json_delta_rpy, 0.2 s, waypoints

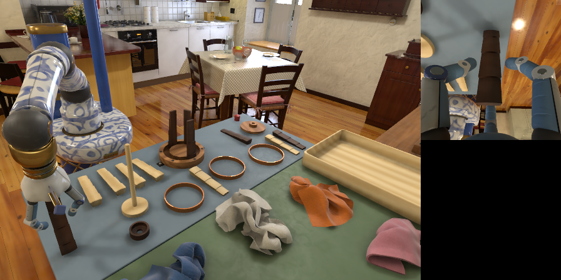R 569 -228 122, -22 2 -97, -48 -87 9, 61, tips 0 -34 147, 30 17 147, -41 23 147. Base. Camera 1155 -274 598, -65 59 -49, 66 75 4

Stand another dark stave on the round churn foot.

{"arm": {"position": {"x": 7.5, "y": 1.0, "z": -8.5}, "rotation": {"roll": -0.7, "pitch": -7.7, "yaw": -0.5}, "thumb": {"thumb_x": 0.0, "thumb_y": -0.7, "thumb_z": 0.5}, "index": {"index_x": -0.3, "index_y": 0.4, "index_z": 0.2}, "middle": {"middle_x": -0.3, "middle_y": -0.3, "middle_z": -0.1}}}
